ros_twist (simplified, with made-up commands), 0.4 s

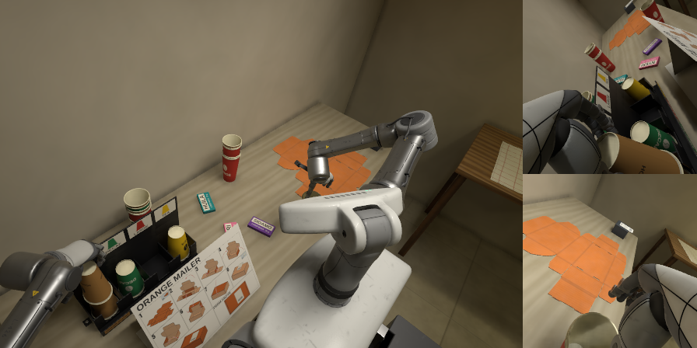R 378 -599 229, 9 0 -100, -2 -100 0, 104, tips 9 -10 133, 24 110 136, 7 113 136, -11 113 132. L 607 233 304, 19 1 -98, -29 96 -5, 46, tips 13 -18 134, 26 -79 136, 7 -82 135, -11 -46 62. Base. Camera 22 317 1164, 42 -60 -69, -74 -66 12

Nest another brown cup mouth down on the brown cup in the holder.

right_twist: {linear: {x: 0.003, y: 0.001, z: -0.073}, angular: {x: 0.00, y: 0.00, z: 0.00}}
right_gripper: {position: 0.104}
right_thumb: {thumb_x: 0.000, thumb_y: 0.000, thumb_z: 0.000}
right_index: {index_x: 0.000, index_y: 0.000, index_z: 0.000}
right_middle: {middle_x: 0.000, middle_y: 0.000, middle_z: 0.000}
right_ring: {ring_x: 0.000, ring_y: 0.000, ring_z: 0.000}
left_twist: {linear: {x: 0.051, y: -0.003, z: -0.036}, angular: {x: 0.01, y: -0.02, z: 0.00}}
left_gripper: {position: 0.031}
left_thumb: {thumb_x: 0.000, thumb_y: 0.000, thumb_z: 0.000}
left_index: {index_x: 0.000, index_y: 0.000, index_z: 0.000}
left_middle: {middle_x: 0.000, middle_y: 0.000, middle_z: 0.000}
left_ring: {ring_x: 0.000, ring_y: 0.000, ring_z: 0.000}
cmd_vel: {linear: {x: 0.000, y: 0.000}, angular: {z: 0.000}}
